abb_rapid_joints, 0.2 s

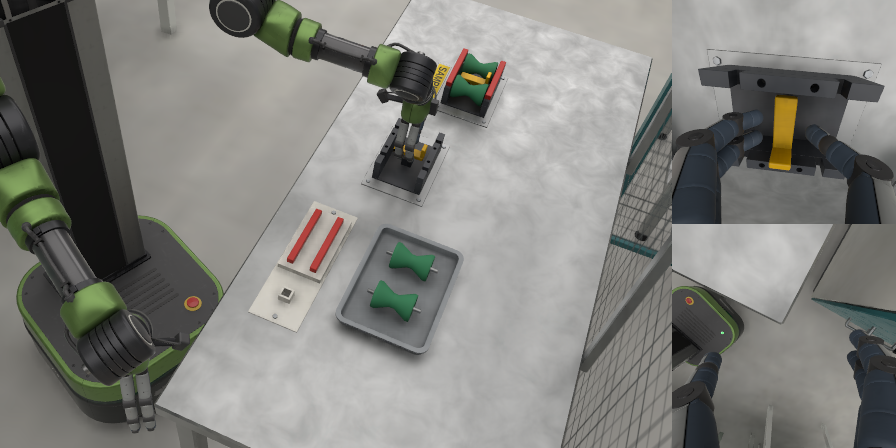R joints 4 33 48 20 -114 30, 596 -222 94, 4 1 -100, 84 -54 3, 126, tips 0 -75 146, 12 74 147, -12 74 147. L joints 31 15 70 -36 -79 -90, 477 520 58, 9 -4 -100, -40 91 -7, 43, tips 0 31 145, 12 -29 146, -12 -29 146. Torso joints 816. Base. Camera 1127 -413 1173, -41 47 -78, 67 74 9
T_ROB_R: MoveAbsJ [4.2,32.8,47.9,20.0,-113.8,30.4], vmax, fine, tool0;
T_ROB_R: g_MoveTo 126.1;
T_ROB_R: Set_thumb [0.0,-74.9,145.6];
T_ROB_R: Set_index [11.5,73.6,146.7];
T_ROB_R: Set_middle [-11.5,73.6,146.7];
T_ROB_L: MoveAbsJ [31.2,14.9,70.0,-35.8,-78.5,-90.4], vmax, fine, tool0;
T_ROB_L: g_MoveTo 43.1;
T_ROB_L: Set_thumb [0.0,30.8,145.1];
T_ROB_L: Set_index [11.5,-29.4,146.5];
T_ROB_L: Set_middle [-11.5,-29.4,146.4];
Set_torso [816.0];
Set_base [0.0,0.0,0.0];

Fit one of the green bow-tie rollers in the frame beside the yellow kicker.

T_ROB_R: MoveAbsJ [4.2,32.7,48.1,20.1,-113.8,30.4], vmax, fine, tool0;
T_ROB_L: MoveAbsJ [31.4,11.7,79.2,-33.3,-81.2,-89.7], vmax, fine, tool0;
T_ROB_L: g_MoveTo 73.0;
T_ROB_L: Set_thumb [0.0,45.5,145.0];
T_ROB_L: Set_index [11.5,-44.4,146.3];
T_ROB_L: Set_middle [-11.5,-45.2,146.3];
Set_base [0.2,-0.1,0.0];
